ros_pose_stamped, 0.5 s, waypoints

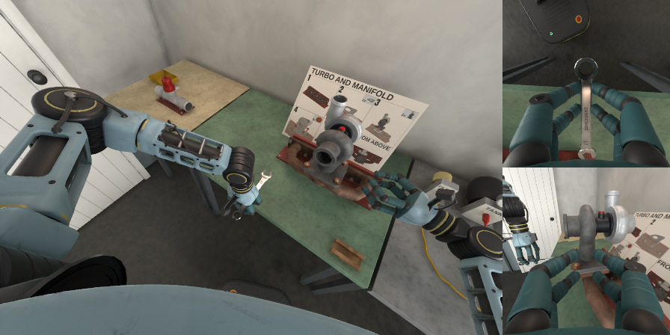R 445 -256 201, 58 82 -5, 82 -58 0, 18, tips 19 -17 132, 19 17 131, -19 17 131, -19 -17 131. L 376 86 69, 5 -2 -100, 39 92 0, 10, tips 18 13 130, 19 -13 131, -19 -14 131, -19 14 131. Base. Head 11 54. Camera 125 14 633, 57 12 -81, 20 -98 0
right_pose: {position: {x: 0.4446, y: -0.2560, z: 0.2015}, orientation: {x: -0.643, y: -0.332, z: -0.612, w: 0.319}}
right_gripper: {position: 0.0178}
right_thumb: {thumb_x: 0.0186, thumb_y: -0.0168, thumb_z: 0.1315}
right_index: {index_x: 0.0186, index_y: 0.0172, index_z: 0.1312}
right_middle: {middle_x: -0.0186, middle_y: 0.0171, middle_z: 0.1313}
right_ring: {ring_x: -0.0186, ring_y: -0.0174, ring_z: 0.1312}
left_pose: {position: {x: 0.3759, y: 0.0857, z: 0.0695}, orientation: {x: 0.200, y: 0.979, z: -0.007, w: 0.025}}
left_gripper: {position: 0.0102}
left_thumb: {thumb_x: 0.0182, thumb_y: 0.0130, thumb_z: 0.1300}
left_index: {index_x: 0.0186, index_y: -0.0135, index_z: 0.1307}
left_middle: {middle_x: -0.0186, middle_y: -0.0138, middle_z: 0.1306}
left_ring: {ring_x: -0.0186, ring_y: 0.0136, ring_z: 0.1306}
base: {forward: 0.0000, left: 0.0000, turn_left: 0.000}
head: {pan: 0.200, tilt: 0.943}

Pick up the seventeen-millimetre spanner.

right_pose: {position: {x: 0.4444, y: -0.2564, z: 0.2015}, orientation: {x: -0.643, y: -0.332, z: -0.612, w: 0.319}}
right_gripper: {position: 0.0180}
right_thumb: {thumb_x: 0.0186, thumb_y: -0.0170, thumb_z: 0.1316}
right_index: {index_x: 0.0186, index_y: 0.0173, index_z: 0.1311}
right_ring: {ring_x: -0.0186, ring_y: -0.0169, ring_z: 0.1313}
left_pose: {position: {x: 0.3069, y: -0.0337, z: 0.1469}, orientation: {x: 0.105, y: 0.994, z: -0.020, w: 0.028}}
left_gripper: {position: 0.0000}
left_thumb: {thumb_x: 0.0182, thumb_y: -0.0010, thumb_z: 0.1240}
left_index: {index_x: 0.0186, index_y: 0.0108, index_z: 0.1176}
left_middle: {middle_x: -0.0186, middle_y: 0.0104, middle_z: 0.1180}
left_ring: {ring_x: -0.0186, ring_y: -0.0107, ring_z: 0.1180}
base: {forward: -0.0001, left: 0.0000, turn_left: 0.000}
